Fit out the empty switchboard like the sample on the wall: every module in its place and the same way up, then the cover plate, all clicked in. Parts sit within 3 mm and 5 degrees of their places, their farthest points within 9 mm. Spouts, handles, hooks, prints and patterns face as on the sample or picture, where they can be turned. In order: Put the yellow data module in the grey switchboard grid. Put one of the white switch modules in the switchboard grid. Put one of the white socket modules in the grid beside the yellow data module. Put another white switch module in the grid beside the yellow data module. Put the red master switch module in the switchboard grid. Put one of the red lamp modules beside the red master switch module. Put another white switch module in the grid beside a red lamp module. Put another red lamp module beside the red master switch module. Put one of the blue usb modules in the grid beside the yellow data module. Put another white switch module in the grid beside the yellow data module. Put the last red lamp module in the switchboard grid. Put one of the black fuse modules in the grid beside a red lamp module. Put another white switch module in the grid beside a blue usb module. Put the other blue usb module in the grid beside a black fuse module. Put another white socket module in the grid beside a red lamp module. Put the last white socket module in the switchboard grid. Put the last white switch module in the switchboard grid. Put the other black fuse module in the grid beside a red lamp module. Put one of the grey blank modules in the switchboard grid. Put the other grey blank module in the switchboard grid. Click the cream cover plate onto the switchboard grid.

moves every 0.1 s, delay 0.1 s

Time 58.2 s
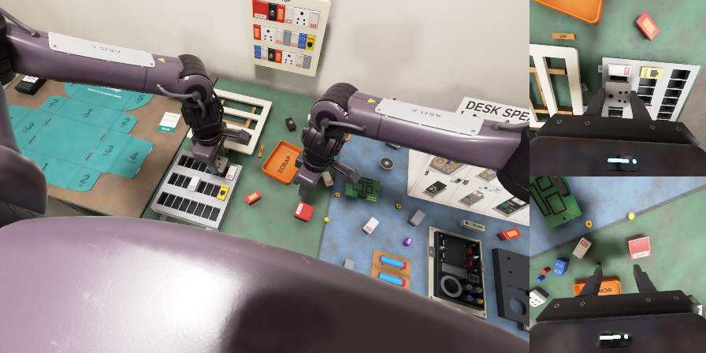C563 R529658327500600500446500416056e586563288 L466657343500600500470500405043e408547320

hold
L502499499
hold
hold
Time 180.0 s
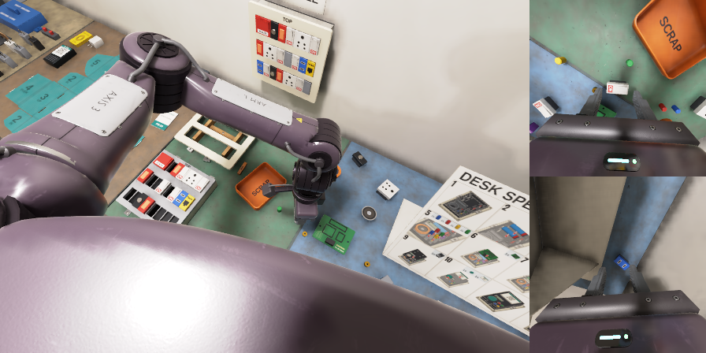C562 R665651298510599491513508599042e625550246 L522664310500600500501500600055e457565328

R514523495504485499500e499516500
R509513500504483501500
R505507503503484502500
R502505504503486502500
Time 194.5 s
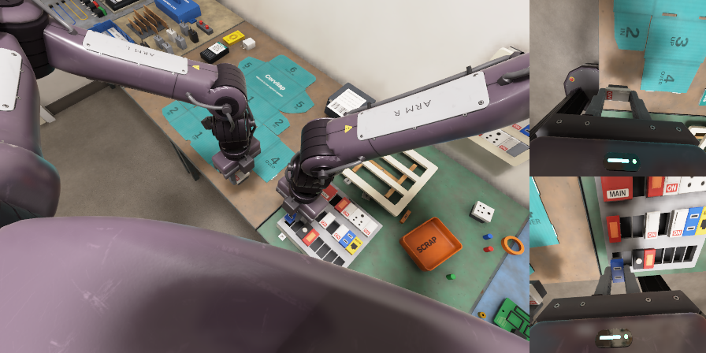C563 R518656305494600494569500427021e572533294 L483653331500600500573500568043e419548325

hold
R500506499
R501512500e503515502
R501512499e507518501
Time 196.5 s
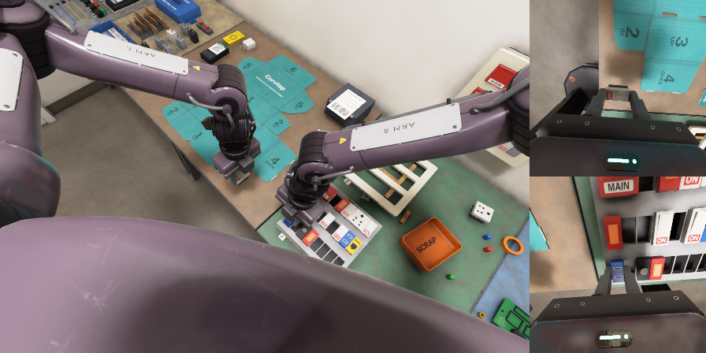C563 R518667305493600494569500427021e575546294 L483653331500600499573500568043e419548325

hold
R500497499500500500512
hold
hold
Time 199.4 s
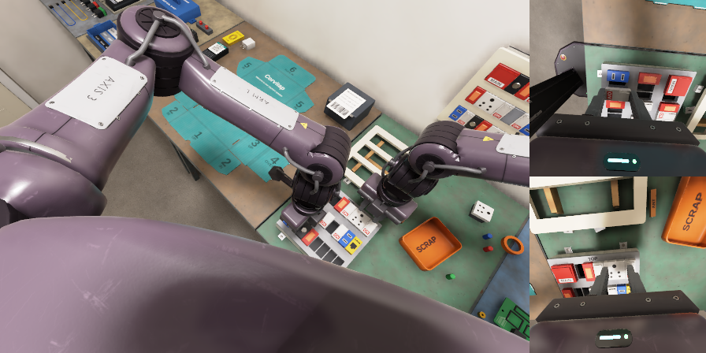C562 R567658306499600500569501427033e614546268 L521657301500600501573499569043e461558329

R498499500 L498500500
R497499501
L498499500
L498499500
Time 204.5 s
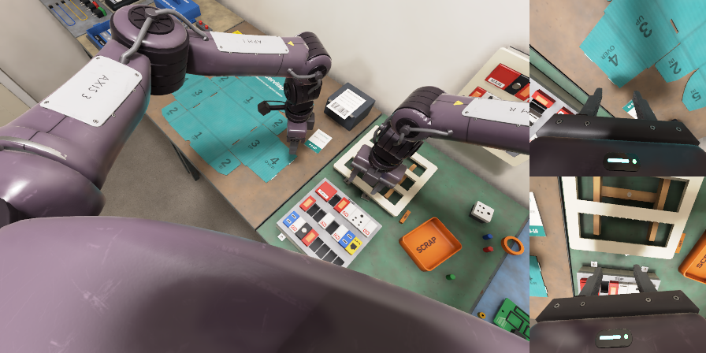C563 R567658326500600500582500442056e604546278 L520657360500600500506500600055e459558329

L499500500500474500500
L498500499500464500500
L499500499500457500500
L499499499501454500500e502507498
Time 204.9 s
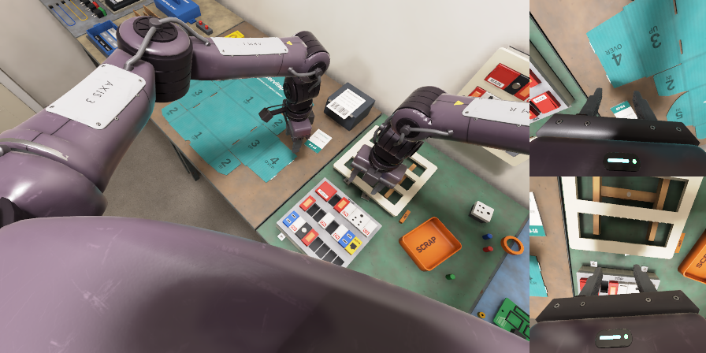C563 R567658327500600500582500442056e604546278 L519658362500600500476500597055e460561328

L499499498501453500500
L499499498500453499500
L499500498500456499500
L499499499500465500500
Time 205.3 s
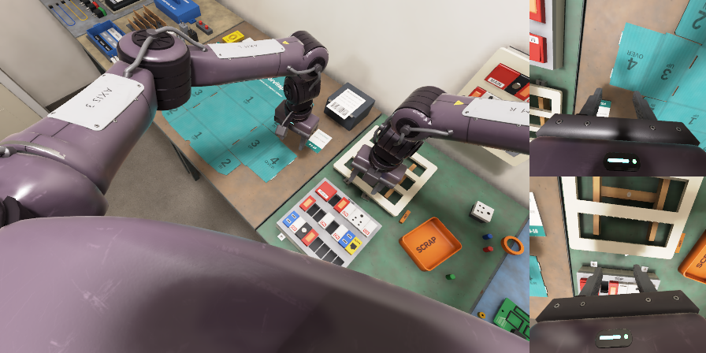C563 R567658327500600500582500442056e604546278 L519658362500600500414500551055e458565328

L499499499500475500500
L499499499500487500500
hold
hold
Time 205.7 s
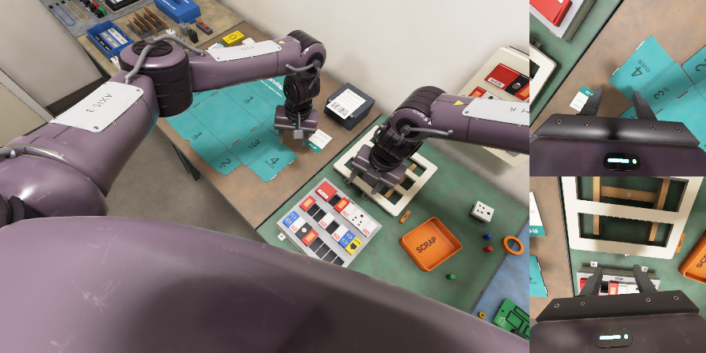C563 R567658327500600500582500442056e604546278 L519658362500600500401500513055e458567327

hold
hold
L499499498
hold
L499499498
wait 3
B501498498
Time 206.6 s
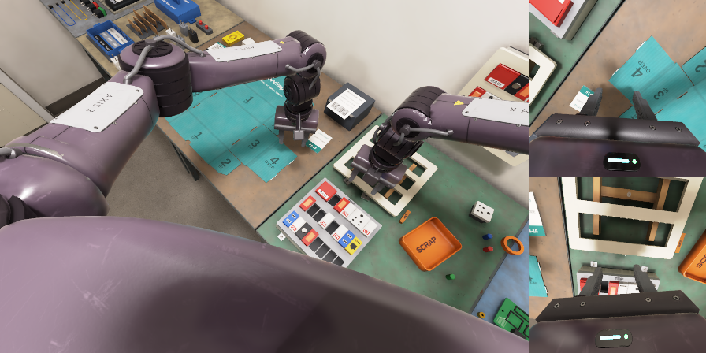C563 R567658327500600500582500442056e604546278 L519658362500600500401500514055e458567327

B503490490
B505480480
B507470470
R506501498 B510461460
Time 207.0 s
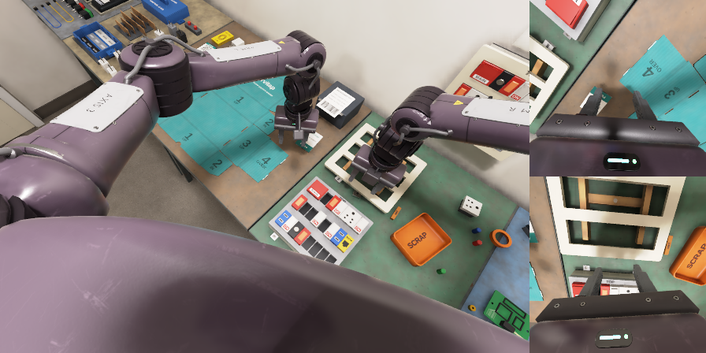C563 R568658326500600500582500442056e604546279 L521658362500600500401500513055e458567326

B512453452
B512447447
B512443443
B513441441
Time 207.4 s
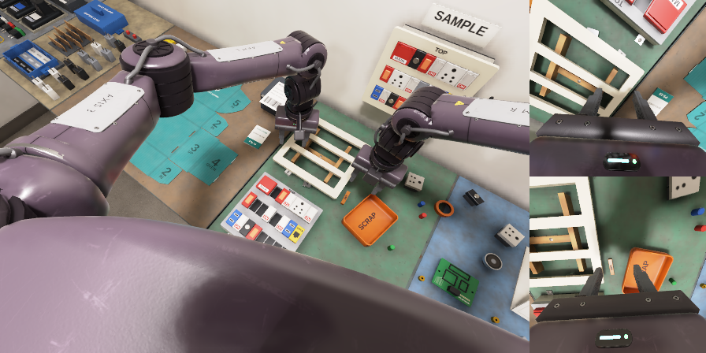C563 R567658326500600500581500442056e600546279 L520658361500600500401500514055e453567325

B513441440
B513443442
B512447446
B511452451
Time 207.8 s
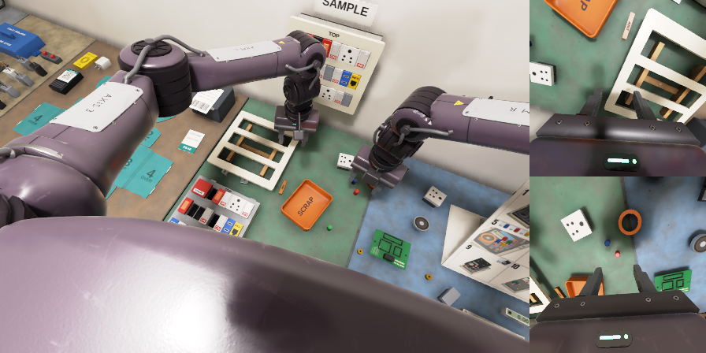C563 R566658326499600500582501442056e599546280 L519658362500600500401500514055e452567326

B509459458
B508468467
B506478477
B503488488
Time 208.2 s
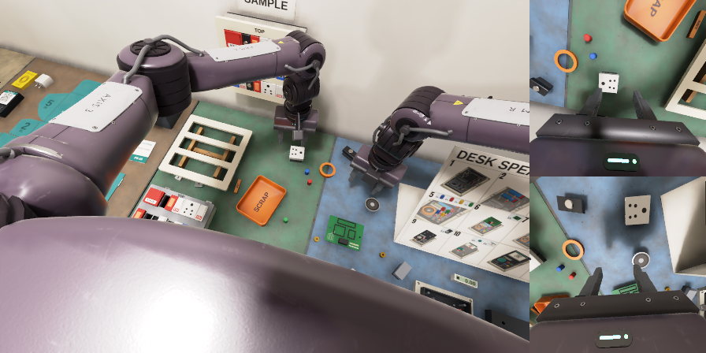C562 R565658327499600500582501442056e600546279 L518658362499600500401499514055e453567327

hold
hold
hold
hold
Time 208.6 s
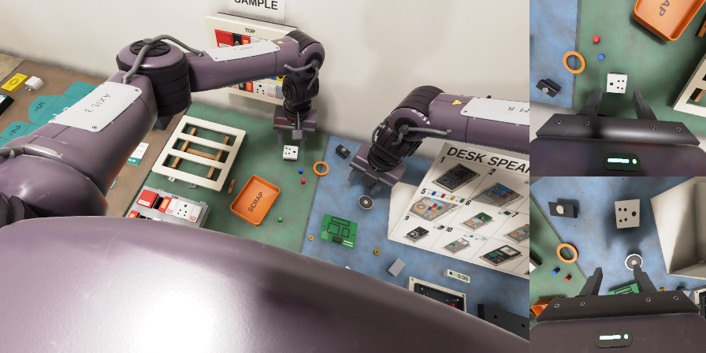C563 R566658327500600500582500442056e604546278 L519658362500600500401500513055e457567327

hold
hold
hold
hold
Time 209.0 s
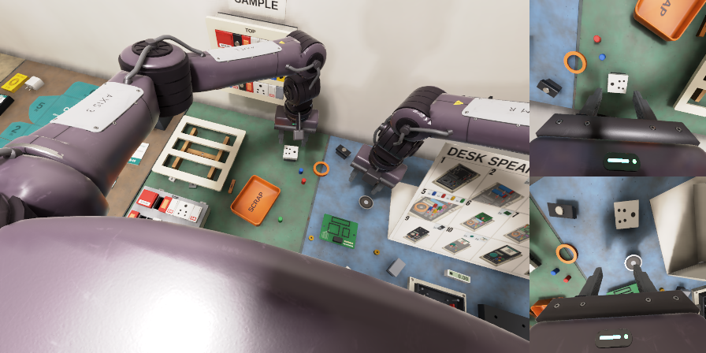C563 R566658327500600500582500442056e604546278 L519658362500600500401500514055e458567327

hold
hold
R505497505 L499506499
R512495513 L500513499
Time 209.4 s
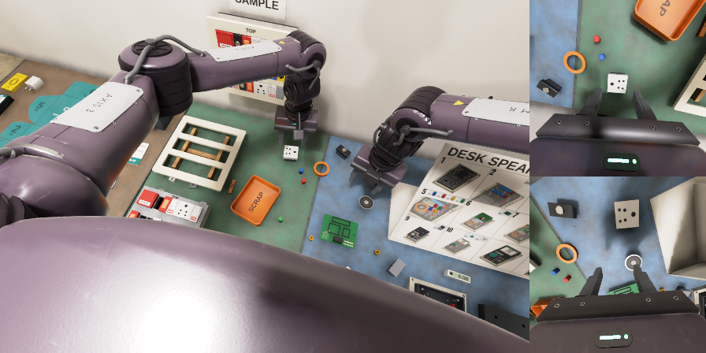C563 R567658327500600500582500442056e604546278 L520658362500600500401500514055e458567327

R522495525 L500515498
R531499532 L500512499
R533507527 L499507499
R529514516
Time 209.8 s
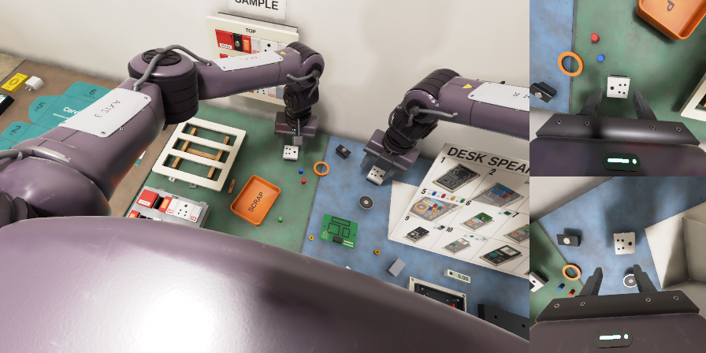C563 R578657339500600500581500442056e602546280 L520664362500600500401500514055e460570326

R517517506e494519505
R506515500e495518504
R500508498e496511502
hold
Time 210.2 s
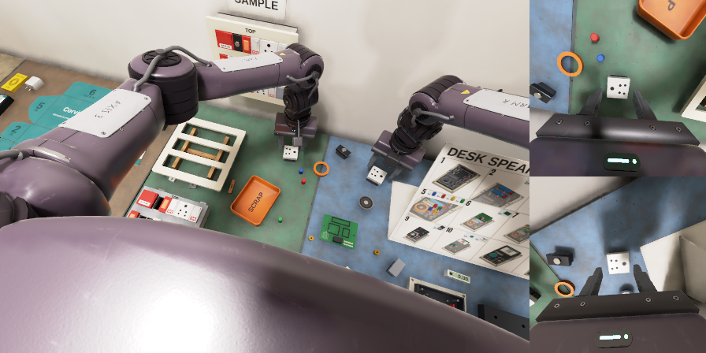C563 R584665341500600500582500442056e600552281 L520665362500600500401500514055e460571325

R499499499
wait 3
R500499498
hold
hold
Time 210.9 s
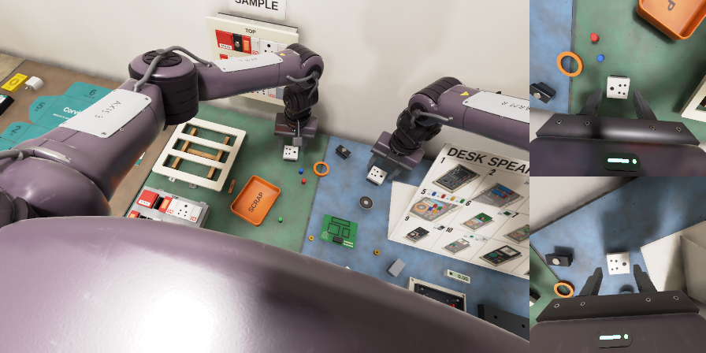C563 R585665341500600500582500442056e600553281 L520665362500600500401500514055e460570325

hold
R500506499 L499507498
R500514499 L499515498500501499500
R500517499 L499517499
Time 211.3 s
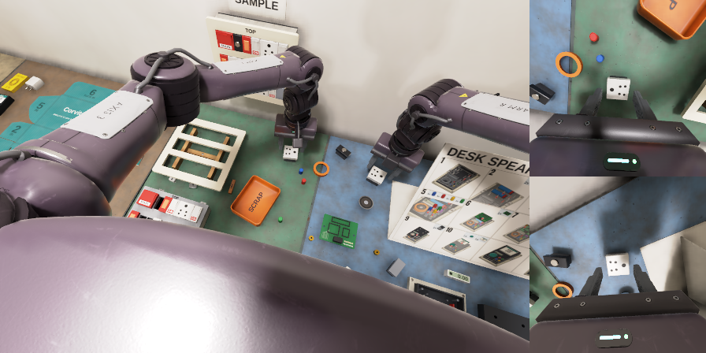C563 R585667341500600500582500442056e600554281 L520667362500600500401500514055e461571325

R501514500500500499500 L499514499
R500508499 L499508498
hold
hold
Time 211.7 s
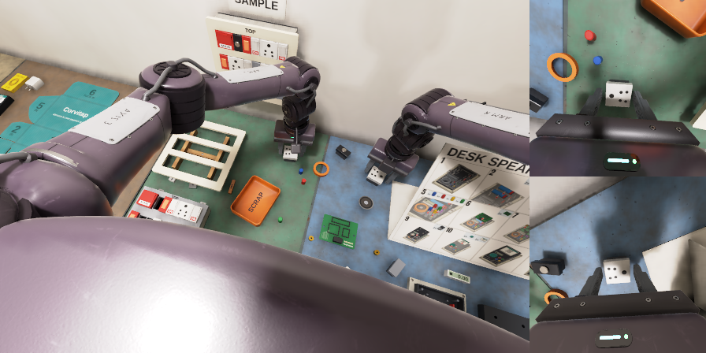C563 R585672341500600500582500442056e598558282 L520672362500600500401500514055e462574323

hold
R500499499500500500460 L499499499500500500460
R500499499500500500460 L499499499500500500460
R499499499500500500460 L499499499500500500460
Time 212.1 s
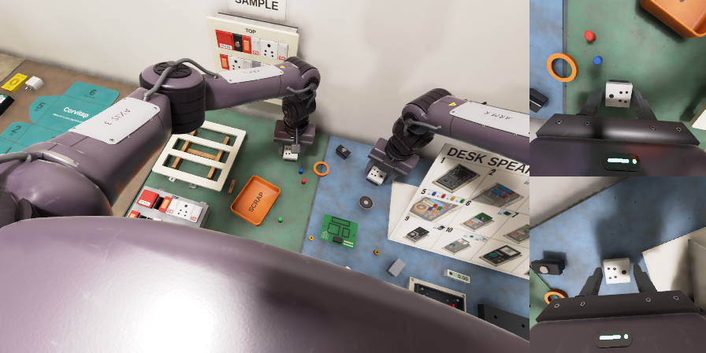C563 R585672342500600500582500442056e598558282 L520672362500600500401500514055e463574324

R499499499500500500460 L498499499500500500460
R499499499500500500490 L498499498500500500490
R499499498500500500490 L499499498500500500490
R499499498500500500490 L499499498500500500490
hold
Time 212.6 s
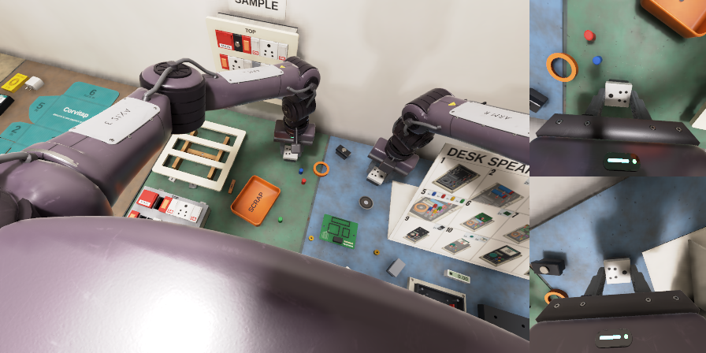C563 R585672342500600500582500442044e598558282 L520672362500600500401500514043e463574324

hold
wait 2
R499490499 L499491499
R499480499 L498482499500501500500
R499468499500497500500 L495470498500507500500
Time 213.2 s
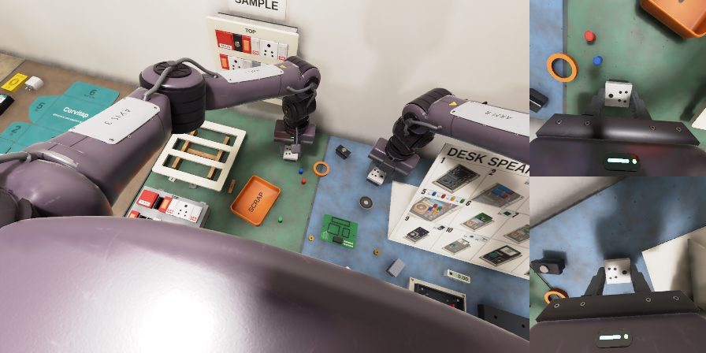C563 R585671341500600500582500442044e598557282 L520671362500600500401500515043e462574324

R498463498500492500500 L490461496500513500500
R497471497500487500500 L481461494500516500500e474478510
R497484497500483500500 L472469492500517500500e469473510
R497492498500481500500 L462479490500518500500e463473507
